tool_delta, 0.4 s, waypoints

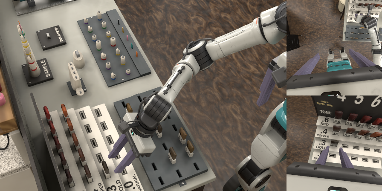R -72 1111 552, -47 86 -19, -39 -1 92, 43. L 305 694 437, 0 100 0, -56 0 83, 128. Camera 1991, 1 81 59, 100 -1 0

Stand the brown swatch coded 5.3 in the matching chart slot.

R435547423500499500500 L500500500
